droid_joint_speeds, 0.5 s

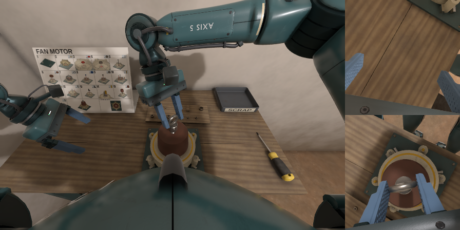R joints 109 5 -100 91 -55 100 -135, 335 0 215, -31 -26 -91, -63 78 -1, 40. L joints 121 93 -123 128 -74 69 -41, 334 291 141, 11 -44 -89, -96 -28 2, 110. Torso joints 385. Base. Head 0 49. Camera 108 0 491, 66 0 -75, 0 -100 0

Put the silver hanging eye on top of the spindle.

[-0.05, 0.00, -0.03, 0.01, -0.04, -0.04, 0.00, 0.99, 0.00, -0.01, 0.00, -0.01, 0.00, 0.00, 0.00, 0.00, 0.000, 0.000, 0.000, 0.000, 0.00, 0.00]
